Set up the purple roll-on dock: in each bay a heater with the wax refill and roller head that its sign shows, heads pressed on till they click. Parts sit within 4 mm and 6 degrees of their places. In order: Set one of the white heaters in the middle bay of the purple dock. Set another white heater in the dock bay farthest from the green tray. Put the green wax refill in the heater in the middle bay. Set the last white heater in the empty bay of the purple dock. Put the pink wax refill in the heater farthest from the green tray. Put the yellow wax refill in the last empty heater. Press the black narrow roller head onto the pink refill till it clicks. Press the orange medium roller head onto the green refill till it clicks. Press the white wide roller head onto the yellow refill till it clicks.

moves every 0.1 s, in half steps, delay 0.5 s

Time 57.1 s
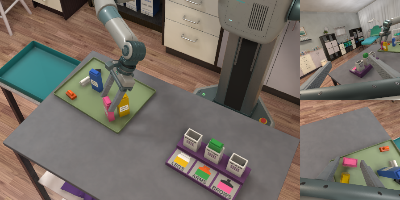C552 R454785475456587479456500590071e451721568 L638748417405507470471512595128e711802497

hold
hold
hold
hold
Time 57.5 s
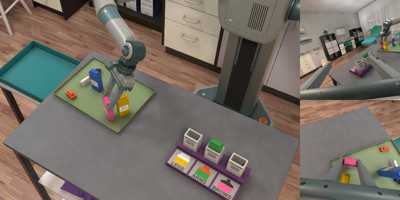C552 R454785475456587479456500590046e451721568 L638748417405507470471512595128e710802497

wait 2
R501476502
R501450502
R501414502
R501388502
R503366501
R508360498e504432489
R531366485500498500500e510432471
R557380470500494500500e520432448
R587404454500490500500
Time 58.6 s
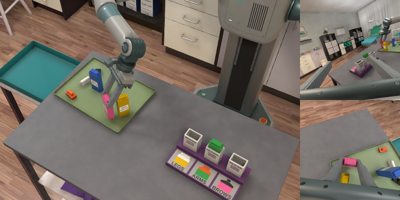C552 R454779475456588479456500590046e451719568 L638748417405507470471512595128e710802497

R605426442500488500500
R618444436500486500500
R624458431500484500500e547454404
R628468429498484501500e554446405
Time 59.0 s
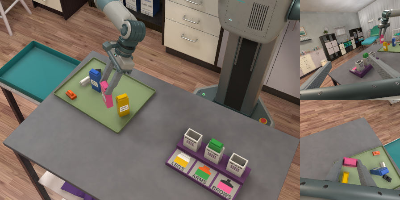C552 R455759474457588478455500589046e451709566 L638748417405507470471512595128e710802497

R629474431498484501500e559452405
R631480430498484501500e563462405
R631484430500482500500
R631488430500482500500
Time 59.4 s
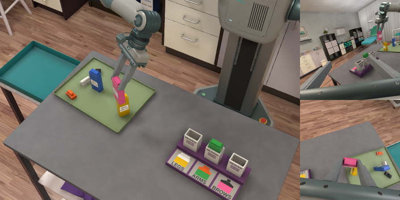C552 R470745466458588476450500587046e456701554 L638748417405507470471512595128e710802497

R628488429500482500500
R631490430499482498500
R631492430497484499500
R631494430497484499500
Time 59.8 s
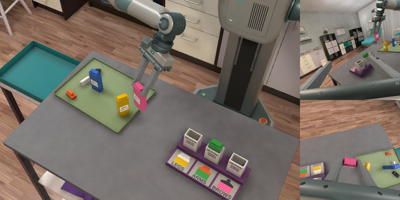C552 R491741454460587472443500582046e465693539 L638748417405507470471512595128e710802497

R631496430498484501500
R631496430500482500500
R631498430500482500500
R631500430497482499500
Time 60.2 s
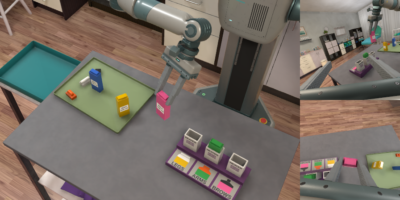C552 R512740443463588469435499576046e477690524 L638748416405507470471512595128e710802497

R631502430497484499500
R629506431497484499500
R629510431497484499500
R622518435498486501500
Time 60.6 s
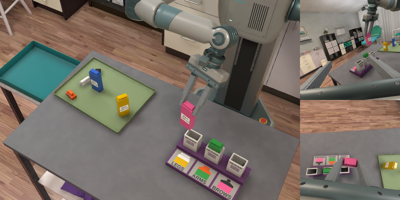C552 R535739430466588466428499569046e496689507 L638748416405507470471512595128e711802497

R612526442498488501500
R587532456
R559536471
R531526485
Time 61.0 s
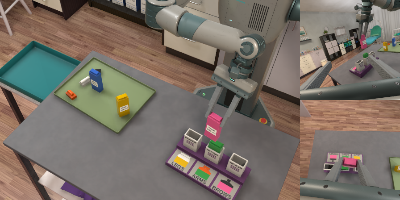C552 R556740418470588463422499562046e514690497 L638748416405507470471512595128e711802497

hold
R503504501
hold
hold
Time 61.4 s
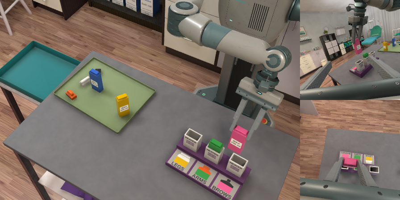C552 R572744410471588461419499558046e527692492 L638748416405507470471512595128e711802497

hold
hold
hold
R498496505
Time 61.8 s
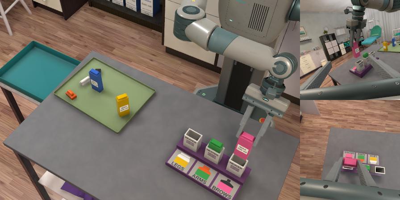C552 R576747407472587460418500557046e531694491 L638748417405507470471512595128e710802497

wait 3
R498516505
R498536505
R498552505
R499554503
R499544503
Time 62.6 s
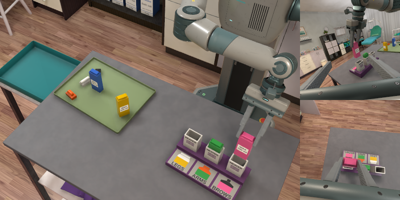C552 R576748407472587460418500557046e531695491 L638748417405507470471512595128e711802497

R500534504
R500530504
R500530504
R499522503
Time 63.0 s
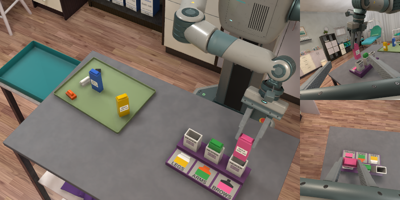C552 R576752408472587460418500557046e530697490 L638748417405507470471512595128e710802497

hold
hold
R500498504
hold
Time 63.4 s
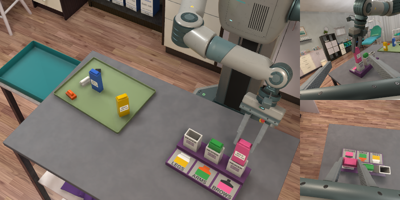C552 R576759408472587460418500557046e530701490 L638748416405507470471512595128e710802497

hold
R499520503
R499544503
R499570503
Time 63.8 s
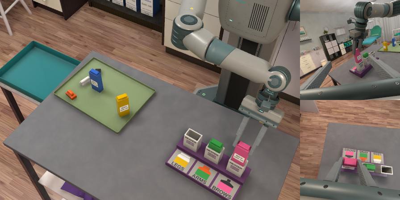C552 R576762408472587460418500557046e530703490 L638748417405507470471512595128e711802497

R499578503
R500570504
R500554504
R500534504
R499520503
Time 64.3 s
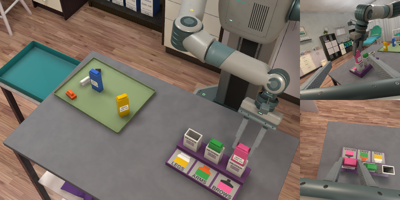C552 R576768408472587460418500558046e529706489 L638748417405507470471512595128e711802497

R499508503
hold
hold
hold
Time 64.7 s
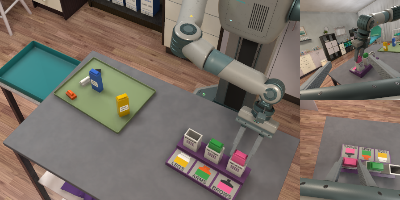C552 R576777408472587460418499557046e529711489 L638748416405507470471512595128e710802497

R499498503500500500513
hold
hold
hold
R500486504
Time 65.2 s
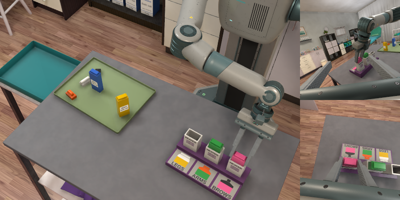C552 R576779408472587460418500557046e529713489 L638748417405507470471512595128e711802497

R500464504
R496434506
R489406510
R467402525500494500500
R435418545502488499500
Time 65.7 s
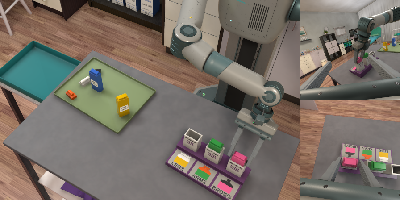C552 R576779408472587460418500557059e529713489 L638748416405507470471512595128e710802497

R407444565502480499500
R388464576502472499500
R382480581502468499503e347486578
R381490584502464499500
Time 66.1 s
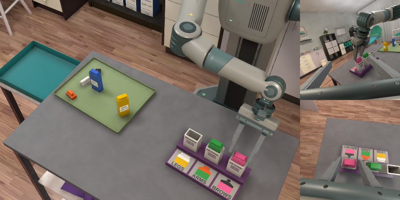C552 R575772408472587460418500557059e529708489 L638748416405507470471512595128e710802497

R383496583504462498500
R382498586504462500500
R381502584504462500504
R382502586503464501500
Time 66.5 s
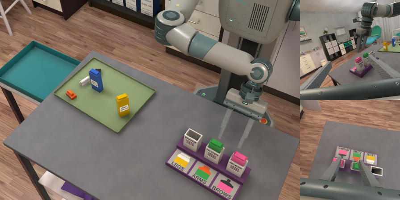C552 R563761416476587458413500550059e512702496 L638748417405507471472512595128e710802497

R382504586502464499500e387516630
R383506585502462499500e395516637
R382506586502462499503
R383508585504462500500
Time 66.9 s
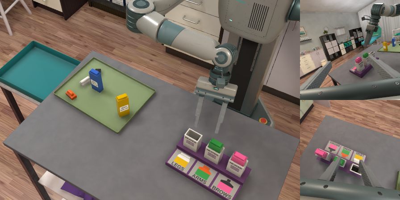C552 R544760428485588455405500531062e487701511 L638748417405507471471512595128e710802497

R382510586504464500500
R381512584503464501500
R382514586502462499500
R383514585502462499500e459524635
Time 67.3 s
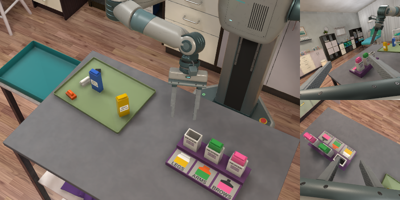C552 R525760441494588454401499511066e468704531 L638748417405507471472512595128e710802497

R383518585502462499500e469518628
R383522585503462501500
R386528582503466501500
R393534578503472501500
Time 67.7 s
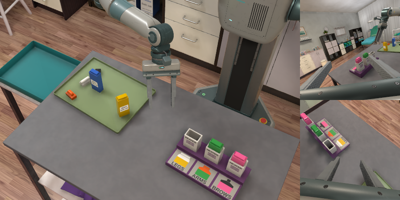C552 R504762456505589455401499488069e453709560 L638748417405507471471512595128e710802497

R410540566500480500500
R435544549500488500500
R459536531
hold
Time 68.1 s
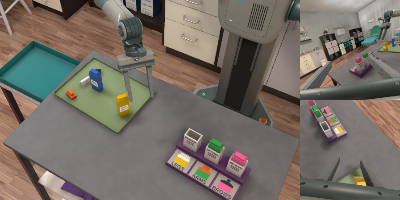C552 R488765467513590458405500470069e449711575 L638748417405507471471512595128e711802497

hold
R499502503
hold
hold
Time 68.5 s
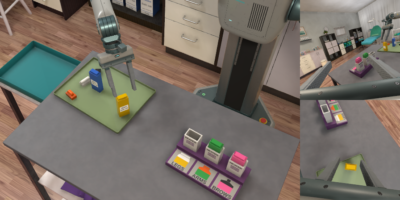C552 R472771478519590460409500458069e448716589 L638748417405507470471512595128e711802496

hold
hold
hold
R504498498
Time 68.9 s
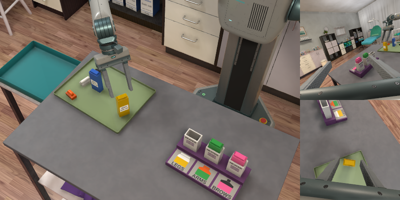C552 R470774480519590461410500457069e448717591 L638748417405507470471512595128e711802496

hold
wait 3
R501520502
R501540502
R501556502
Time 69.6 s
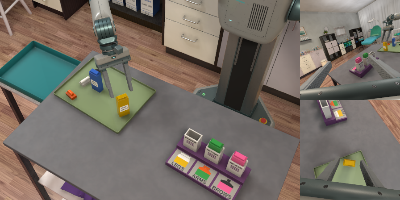C552 R470774479519590461410500457069e448717591 L638748417405507470471512595128e711802496

R501558502
R502544504
R502528504
hold
hold
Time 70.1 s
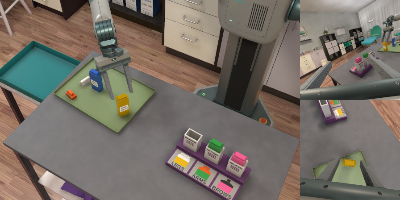C552 R470779479519590461410500457069e448719590 L638748417405507470471512595128e711802497

hold
R500498500500500500471
hold
hold
